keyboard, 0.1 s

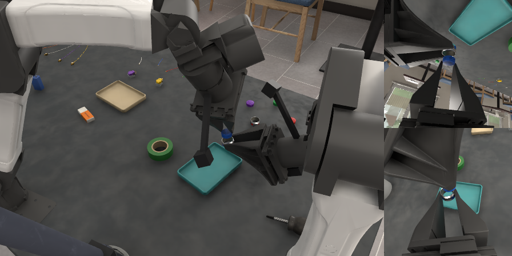R 61 461 462, -82 48 32, 38 2 93, 23. L 49 433 472, 34 83 43, -90 16 40, 20. Camera 580, -3 67 74, 100 4 0

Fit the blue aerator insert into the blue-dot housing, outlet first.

R> x10 L> s1 x5
